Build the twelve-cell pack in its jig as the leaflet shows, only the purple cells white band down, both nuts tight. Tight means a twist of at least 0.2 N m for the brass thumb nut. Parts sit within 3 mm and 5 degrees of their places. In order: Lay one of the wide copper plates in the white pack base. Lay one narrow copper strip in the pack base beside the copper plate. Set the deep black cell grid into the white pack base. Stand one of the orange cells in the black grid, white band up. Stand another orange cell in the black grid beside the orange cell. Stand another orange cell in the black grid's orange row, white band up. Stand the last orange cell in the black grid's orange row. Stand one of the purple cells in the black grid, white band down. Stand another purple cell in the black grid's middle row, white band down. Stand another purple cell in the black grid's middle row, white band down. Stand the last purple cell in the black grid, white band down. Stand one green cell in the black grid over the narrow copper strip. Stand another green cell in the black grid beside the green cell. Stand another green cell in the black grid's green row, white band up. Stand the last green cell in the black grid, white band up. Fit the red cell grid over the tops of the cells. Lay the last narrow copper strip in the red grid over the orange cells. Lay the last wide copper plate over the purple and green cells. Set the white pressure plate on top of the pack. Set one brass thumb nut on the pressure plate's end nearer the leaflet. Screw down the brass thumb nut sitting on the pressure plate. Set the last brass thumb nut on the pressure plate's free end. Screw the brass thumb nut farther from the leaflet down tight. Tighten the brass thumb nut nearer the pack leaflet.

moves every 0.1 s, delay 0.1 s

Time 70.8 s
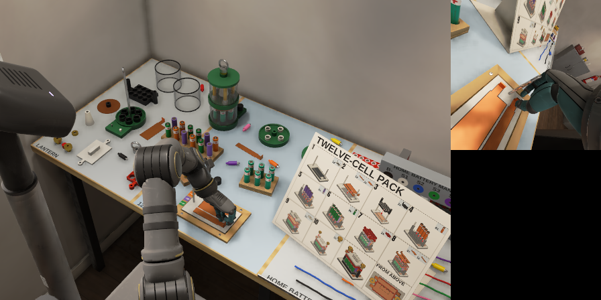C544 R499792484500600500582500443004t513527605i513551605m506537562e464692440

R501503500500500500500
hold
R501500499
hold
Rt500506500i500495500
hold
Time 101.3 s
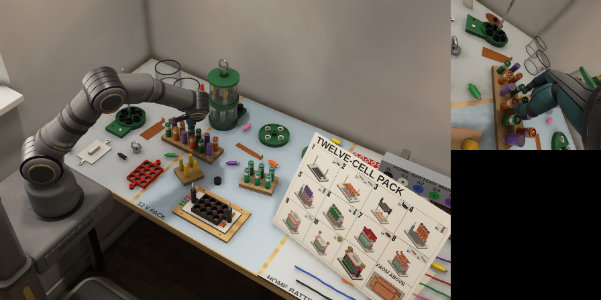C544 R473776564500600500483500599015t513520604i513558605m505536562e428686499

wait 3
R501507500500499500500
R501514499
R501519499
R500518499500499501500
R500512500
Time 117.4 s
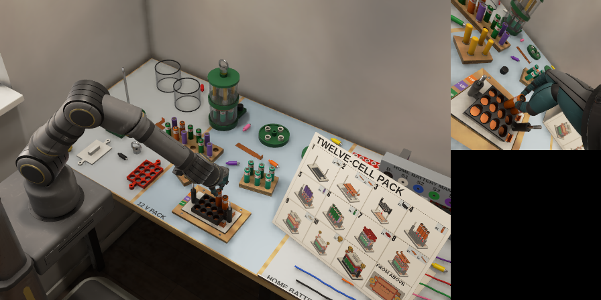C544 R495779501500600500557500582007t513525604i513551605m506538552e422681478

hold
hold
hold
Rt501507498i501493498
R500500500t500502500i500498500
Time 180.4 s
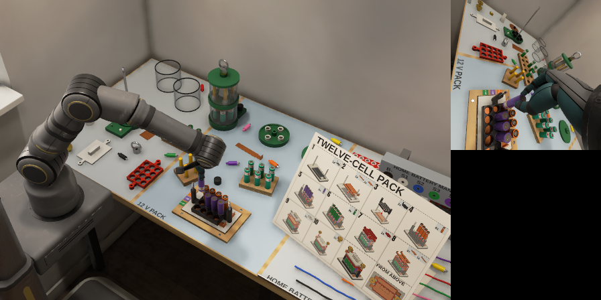C544 R482763502500600500482500598006t513525604i513551605m505537553e421679482

hold
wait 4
R500513501
R500527501
R500539501
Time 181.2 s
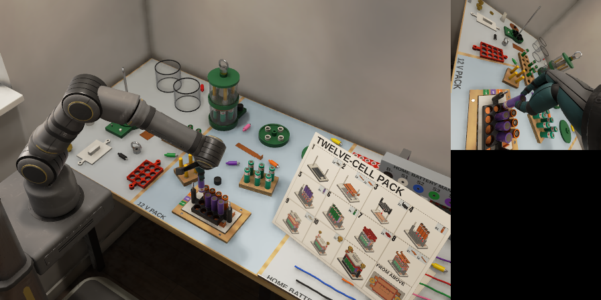C544 R482764502500600500482500598006t513525604i513551605m505537553e421680482

R500542501
R500539501
R500533501
R500521501
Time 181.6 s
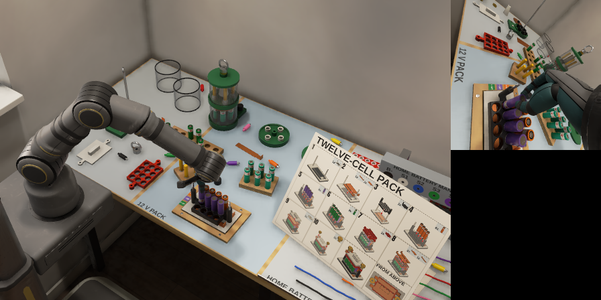C544 R482777503500600500482500598006t513525604i513551605m505537553e426684481

R500511501
hold
hold
hold
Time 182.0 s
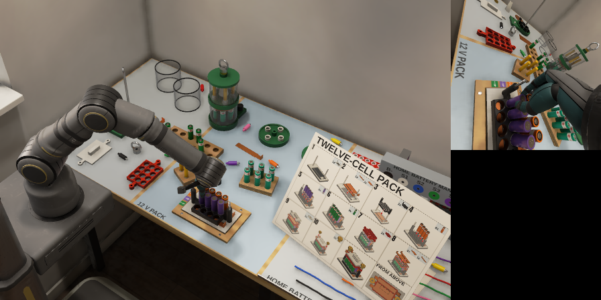C544 R482781503500600500482500598006t513525604i513551605m505537553e429686480

R500501500
R500502500
hold
hold
hold
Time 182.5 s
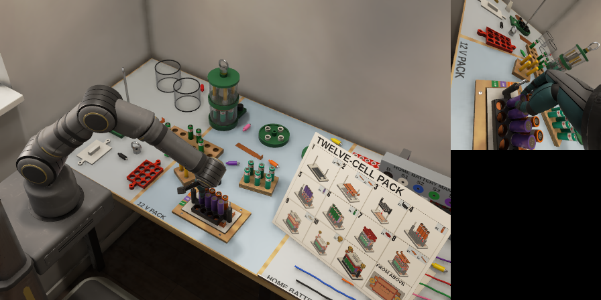C544 R482781503500600500482500598006t513525604i513551605m505537553e429686480

Rt501504499i501496499
Rt500500501i500500501
Rt500499500i500501500
Rt500499500i500501500
Rt500499499i500501499
hold
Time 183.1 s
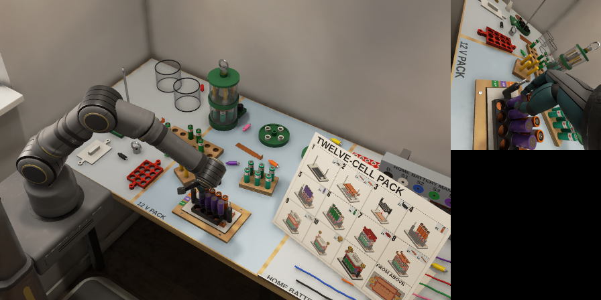C544 R482782503500600500482500598009t513523604i513553605m505537553e429686480

Rt500499500
hold
Ri500501500
Rt500501500i499502500m500499504
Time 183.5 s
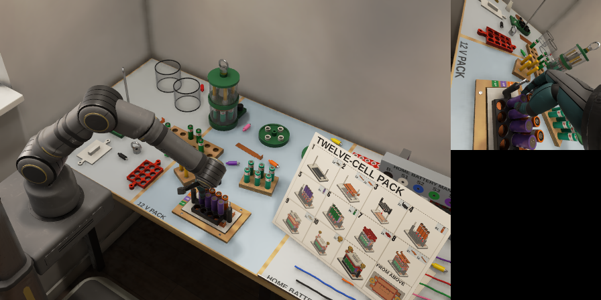C544 R482782503500600500482500598010t513523604i513553605m505537553e429686480

Rt500501500m500500505
Rm500501505
Ri500501500m500500504
Rm500499503
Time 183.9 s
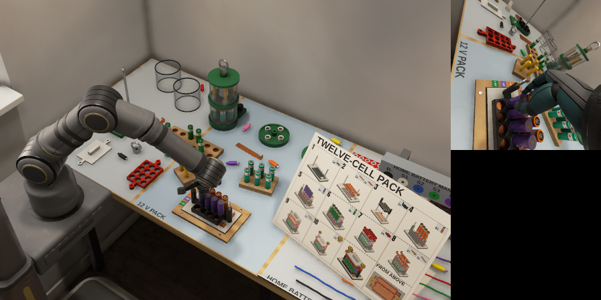C544 R482782503500600500482500598010t513523604i513556605m505537558e429686480

R500497501t500496500i500503500m500499503
R500484501m500500502
R500469505500502500500
R499463518500507500500
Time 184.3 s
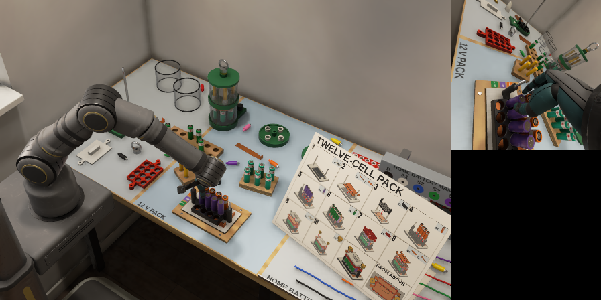C544 R482778503500600500482500598015t513520604i513558605m505536561e427685481

R499466534500514500500m500500501
R498478548500520500500
R498489556500523500500
R498496559500524500500
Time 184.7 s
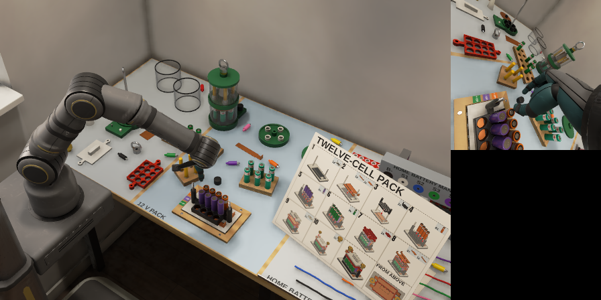C544 R482770515500600500500500600015t513519604i513559605m505536562e420679485

R498498560500525500500
R498499560500525500500
R497499560501525500500
R497500560501525500500
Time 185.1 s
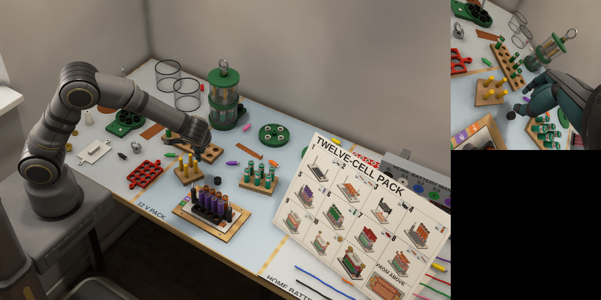C544 R481769531500600499524501597015t513519604i513559605m505536562e417677490

R498500559501524499500
R498502558500523499500
R498505555500521499500
R499513542500515500500
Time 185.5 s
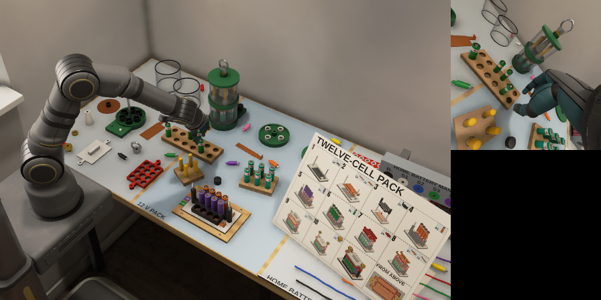C544 R480770550500600500548500588015t513519604i513559605m505536562e414676496

R499521527501509500500
R500519512
hold
hold
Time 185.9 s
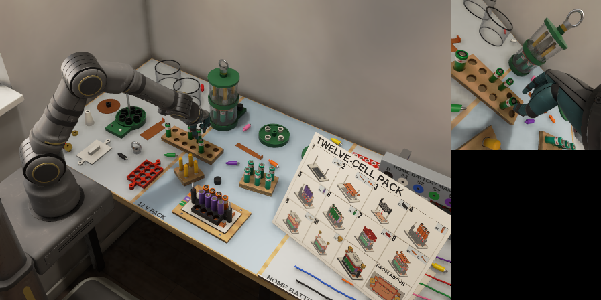C544 R480775559500600500557500582015t513519604i513559605m505536562e417679502

hold
hold
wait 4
R501508501499500500500
R501515501
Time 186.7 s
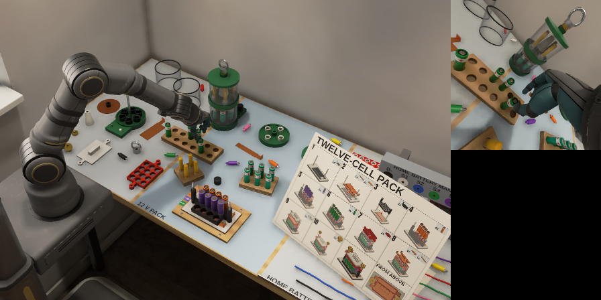C544 R480776559500600500557500582015t513519604i513559605m505536562e417679502

R501519501
R500518500
R500512500
R500507500
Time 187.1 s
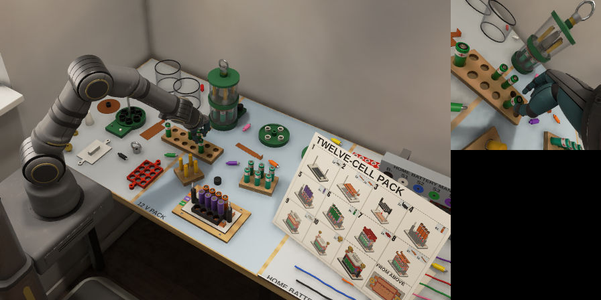C544 R480780559500600499557500582015t513519604i513559605m505536562e420681502

hold
hold
hold
Rt500502500i500498500
Rt500504500i500496500
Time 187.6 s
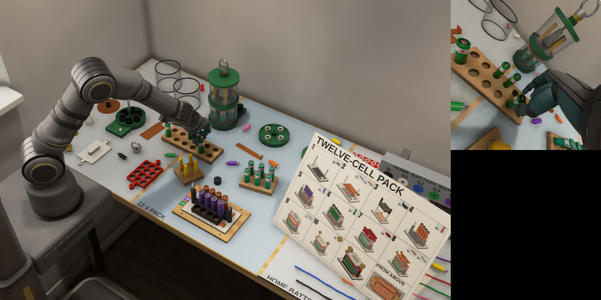C544 R480782559500600500557500582015t513520604i513558605m505536562e422682502

Ri500496500
Rt500503500i500496500
Rt500503500i500496500
Rt500503500i500496500
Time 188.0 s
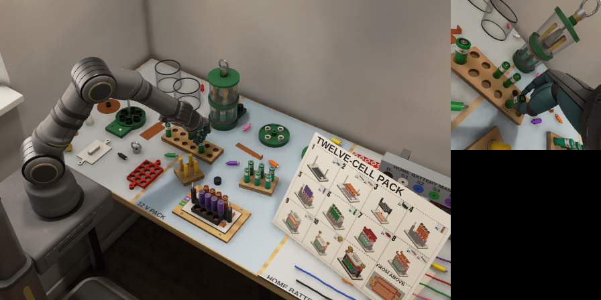C544 R480782559500600500557500582009t513523604i513554605m505536562e422682502

Rt500503500i501495500
Rt500501500i500498500
Rt500504499i501495498m500500499
Rt500509498i501491497m500500497
Ri501492497
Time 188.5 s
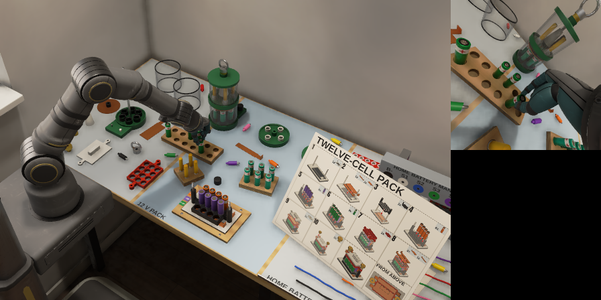C544 R480782559500600500557500582007t513524604i513552606m505536562e422682502

Rt501510497i501492497m500500497
Rm500500497
Ri501491498
Rm500500497
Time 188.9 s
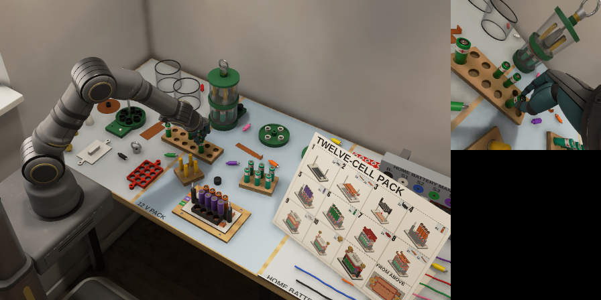C544 R480782559500600500557500582006t513526604i513551605m506536559e422682502

hold
hold
R500483500t501508498m500500498
R500465499
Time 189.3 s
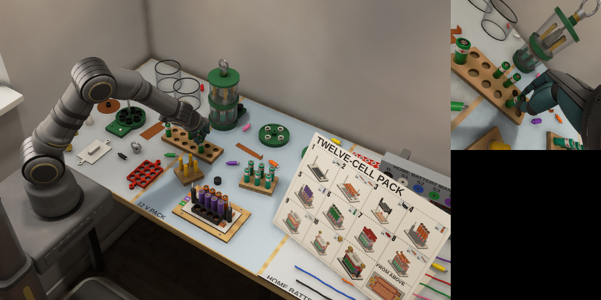C544 R480782559500600500557500582006t513526604i513551606m506536556e422682502

R500445499500501500500
R500435496500503500500t501509498m500501498
R502439488500509500500
R504451477500516500500
